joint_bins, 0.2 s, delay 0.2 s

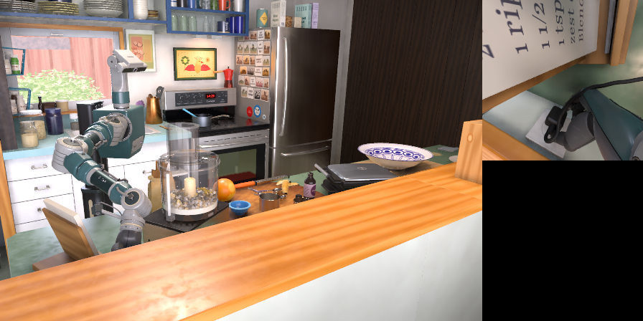R joints 65 89 -83 65 48 -58 -109, 360 -840 75, 18 -98 -11, -18 8 -98, 21, tips 17 22 124, 14 71 126, 6 45 63, -10 43 56, -22 42 50. Torso joints 714. Base. Camera 752 -1623 612, -10 96 -27, 99 10 1

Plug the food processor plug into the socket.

128 128 128 128 128 128 128 17 128 128 128 128 128 128 128 128 128 128 128 128 128 128 128 128 128 128 128
